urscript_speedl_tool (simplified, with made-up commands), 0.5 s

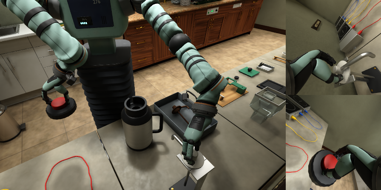R -320 365 426, -1 100 0, -99 -1 -12, 44, tips 17 11 105, 15 69 105, 2 67 105. L 126 419 243, 12 96 -27, 62 13 77, 38, tips 13 -15 104, 17 -64 105, 4 -66 105. Base. Camera 1453, -3 63 78, 100 5 0

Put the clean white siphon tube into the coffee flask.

right: speedl(in_tool([0.000, 0.000, 0.000, 0.00, 0.00, 0.00]), a=5)
right: rq_move(163)
right: set_thumb([0.000, 0.000, 0.000])
right: set_index([0.000, 0.000, 0.000])
right: set_middle([0.000, 0.000, 0.000])
left: speedl(in_tool([0.000, -0.001, -0.001, 0.00, 0.00, 0.00]), a=5)
left: rq_move(130)
left: set_thumb([0.000, 0.005, 0.000])
left: set_index([0.002, -0.004, 0.000])
left: set_middle([0.000, 0.001, 0.000])
set_base([0.000, 0.000, 0.000])
